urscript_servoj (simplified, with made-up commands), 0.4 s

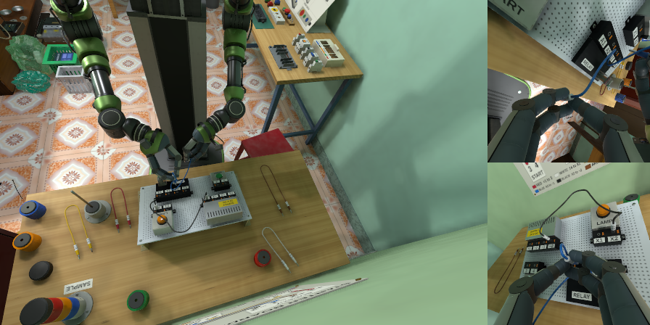R joints -20 -28 105 90 -50 22, 391 15 135, 74 49 -45, 39 -87 -30, 0, tips 0 -7 144, 12 8 146, -12 0 143. L joints -3 -39 105 100 -51 64, 290 54 72, 41 -53 -74, 42 -61 67, 0, tips 0 8 145, 12 -8 146, -12 0 143. Torso joints 715. Base. Camera 733 119 801, -49 16 -86, 9 99 13
right: servoj([-0.3556, -0.4847, 1.8280, 1.5656, -0.8737, 0.3833])
right: rq_move(255)
right: set_thumb([0.000, -0.007, 0.144])
right: set_index([0.012, 0.008, 0.146])
right: set_middle([-0.012, 0.000, 0.143])
left: servoj([-0.0498, -0.6869, 1.8376, 1.7433, -0.8950, 1.1117])
left: rq_move(255)
left: set_thumb([0.000, 0.008, 0.145])
left: set_index([0.012, -0.008, 0.146])
left: set_middle([-0.012, 0.000, 0.143])
set_torso([0.715])
set_base([0.000, 0.000, 0.0000])

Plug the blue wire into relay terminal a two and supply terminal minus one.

right: servoj([-0.3587, -0.4819, 1.8254, 1.5661, -0.8705, 0.3835])
right: rq_move(254)
right: set_thumb([0.000, 0.004, 0.139])
right: set_index([0.012, -0.011, 0.136])
right: set_middle([-0.012, -0.006, 0.139])
left: servoj([-0.0464, -0.6829, 1.8320, 1.7429, -0.8985, 1.1104])
left: set_thumb([0.000, -0.005, 0.139])
left: set_index([0.012, 0.013, 0.134])
left: set_middle([-0.012, 0.006, 0.139])
